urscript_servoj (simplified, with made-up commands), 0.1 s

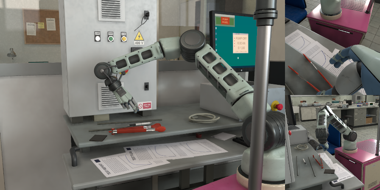R joints -1 46 52 82 145 -106 70, 802 175 844, 28 -54 -79, -95 -6 -30, 60, tips 13 3 104, 20 75 105, 5 75 105, -8 34 55, -18 33 50. Camera -286 813 1099, 83 -53 -16, -54 -84 0
servoj([-0.0174, 0.8008, 0.9140, 1.4285, 2.5342, -1.8501, 1.2176])
rq_move(66)
set_thumb([0.013, 0.003, 0.104])
set_index([0.020, 0.075, 0.105])
set_middle([0.005, 0.075, 0.105])
set_ring([-0.008, 0.034, 0.055])
set_little([-0.018, 0.033, 0.050])

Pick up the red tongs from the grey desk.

servoj([-0.0125, 0.8742, 0.8907, 1.3546, 2.6233, -1.8778, 1.2508])
rq_move(65)
set_middle([0.005, 0.076, 0.105])
set_ring([-0.009, 0.034, 0.056])
set_little([-0.018, 0.033, 0.049])
